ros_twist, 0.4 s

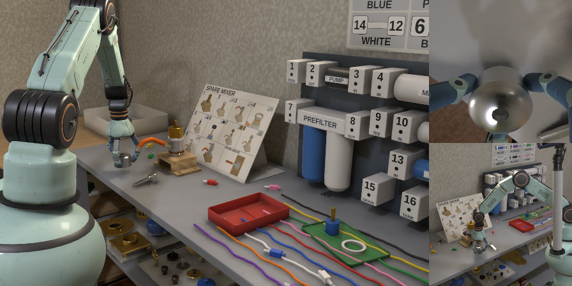R 373 401 51, 0 0 -100, 20 -98 0, 54, tips 0 -35 146, 30 17 146, -30 17 146. Base. Camera -345 -907 547, 63 72 -29, 75 -66 -1

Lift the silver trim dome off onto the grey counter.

twist: {linear: {x: -0.001, y: 0.001, z: -0.033}, angular: {x: 0.00, y: 0.01, z: -0.04}}
gripper: {position: 0.039}
thumb: {thumb_x: 0.000, thumb_y: 0.000, thumb_z: 0.000}
index: {index_x: 0.000, index_y: 0.000, index_z: 0.000}
middle: {middle_x: -0.002, middle_y: -0.003, middle_z: -0.001}
cmd_vel: {linear: {x: 0.000, y: 0.000}, angular: {z: 0.000}}
